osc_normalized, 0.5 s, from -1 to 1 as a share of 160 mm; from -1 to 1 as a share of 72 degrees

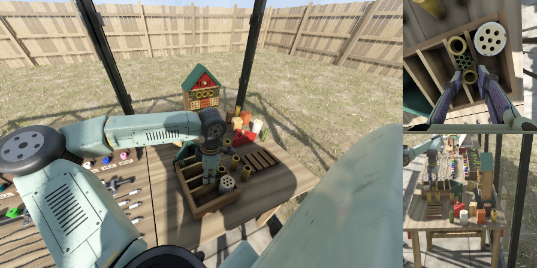R 446 -247 103, 0 0 -100, -86 51 0, 34. Base. Camera 224 -50 562, 61 -45 -65, -59 -80 0

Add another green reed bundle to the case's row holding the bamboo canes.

[0.131, -0.183, 0.212, -0.001, 0.000, 0.034, 0.43, 0.000, 0.000, 0.000]
